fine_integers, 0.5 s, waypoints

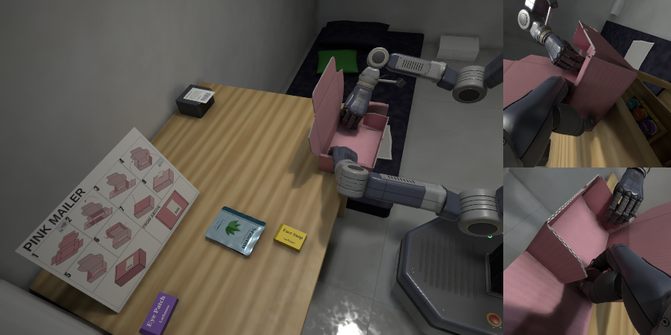R 561 -144 800, 23 3 -97, 4 100 3, 0, tips 20 43 122, 21 55 127, 5 51 124, -12 48 120, -27 47 109. L 568 87 812, 45 -25 -86, 13 97 -22, 14, tips 15 -38 125, 21 -68 126, 4 -65 125, -13 -65 122, -28 -66 109. Base. Camera 474 750 1613, 34 -56 -76, -91 -38 -14
56061,-14395,79976,597,29051,445,0,1979,4315,12224,2069,5480,12664,480,5144,12443,-1192,4784,12040,-2725,4741,10896,56768,8699,81232,1001,26363,-3320,1390,1478,-3761,12452,2091,-6789,12567,360,-6513,12525,-1277,-6499,12153,-2774,-6581,10907,0,0,0

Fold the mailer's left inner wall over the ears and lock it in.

56014,-14975,78043,697,29215,99,7,2045,7444,10407,1886,2959,11458,486,4133,11975,-1137,4465,11895,-2721,4760,10888,56897,8670,81053,980,26393,-3316,0,1981,-7378,10438,1969,-4612,11801,474,-5081,11999,-1162,-5843,11999,-2681,-6159,10847,2,-4,-2
